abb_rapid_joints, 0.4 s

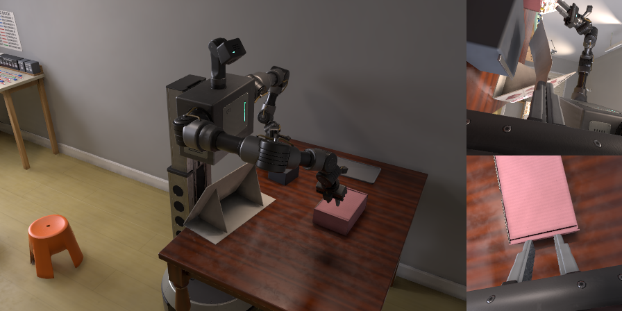R joints 96 12 -114 82 -40 14 -98, 587 8 161, 5 47 -88, 100 -10 0, 30. L joints -31 85 -67 112 51 56 -54, 168 353 135, 47 -88 -1, 0 -1 100, 0. Torso joints 743. Base. Camera 921 -1431 1184, -42 76 -50, 87 49 1
T_ROB_R: MoveAbsJ [95.5,12.1,-113.8,82.5,-39.9,13.7,-98.2], vmax, fine, tool0;
T_ROB_R: g_MoveTo 30.0;
T_ROB_L: MoveAbsJ [-31.3,84.6,-67.3,112.1,51.1,56.1,-53.9], vmax, fine, tool0;
T_ROB_L: g_MoveTo 0.0;
Set_torso [743.3];
Set_base [0.0,0.0,0.0];

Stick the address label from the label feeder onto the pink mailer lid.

T_ROB_R: MoveAbsJ [93.4,9.9,-114.3,79.1,-39.0,13.0,-98.4], vmax, fine, tool0;
T_ROB_L: MoveAbsJ [-20.6,81.7,-60.7,117.3,35.4,44.3,-53.4], vmax, fine, tool0;
Set_base [-0.1,0.0,0.0];
